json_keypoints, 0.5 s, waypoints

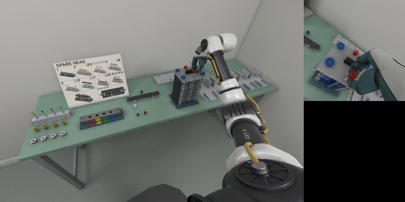R 537 -578 278, 0 1 -100, 99 -17 0, 11, tips 15 33 124, 23 59 125, 6 59 125, -10 43 56, -22 42 51. Base. Head -28 45. Camera 67 -44 713, 62 -33 -71, -47 -88 0
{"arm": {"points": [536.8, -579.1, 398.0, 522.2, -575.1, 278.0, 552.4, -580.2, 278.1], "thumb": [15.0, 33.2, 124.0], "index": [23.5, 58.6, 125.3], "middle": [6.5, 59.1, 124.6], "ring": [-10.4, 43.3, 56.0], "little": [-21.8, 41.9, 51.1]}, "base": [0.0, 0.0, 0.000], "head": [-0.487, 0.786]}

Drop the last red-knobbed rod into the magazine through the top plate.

{"arm": {"points": [536.5, -579.0, 378.7, 527.1, -575.8, 258.7, 546.8, -579.2, 258.7], "thumb": [16.5, 42.2, 121.3], "index": [22.6, 53.1, 123.5], "middle": [6.4, 55.4, 122.9], "ring": [-10.5, 43.5, 55.7], "little": [-21.3, 41.9, 51.2]}, "base": [-0.1, 0.0, 0.000]}
